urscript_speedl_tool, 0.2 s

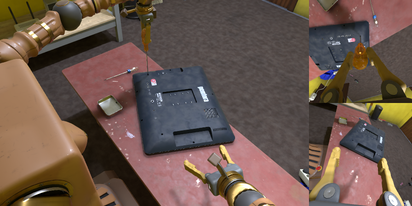R 140 627 355, -29 47 84, 92 -9 37, 100. L -44 580 920, 1 100 1, -31 -1 95, 31. Camera 846, -1 74 68, 100 1 0

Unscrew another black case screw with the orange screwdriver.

speedl(in_tool([0.000, 0.000, 0.000, 0.00, 0.00, 0.00]), a=5) # right
rq_move(0) # right
speedl(in_tool([-0.002, -0.001, -0.017, 0.00, 0.00, 0.00]), a=5) # left
rq_move(199) # left
